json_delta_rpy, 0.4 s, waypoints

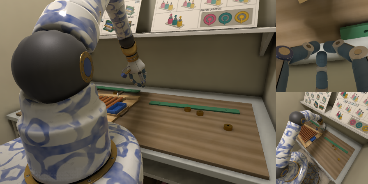R 687 150 879, 35 -10 -93, 68 71 18, 7, tips 0 -12 146, 10 5 145, -10 5 145. Base. Camera -132 -237 1147, 84 43 -32, 43 -90 -5

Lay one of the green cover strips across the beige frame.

{"arm": {"position": {"x": -0.2, "y": -0.2, "z": -0.2}, "grip": 0.09, "thumb": {"thumb_x": 0.0, "thumb_y": -1.8, "thumb_z": 1.1}, "index": {"index_x": 2.6, "index_y": 1.7, "index_z": 1.5}, "middle": {"middle_x": -2.6, "middle_y": 1.8, "middle_z": 1.6}}, "base": {"forward": 0.5, "left": 38.9, "turn_left": -0.1}}
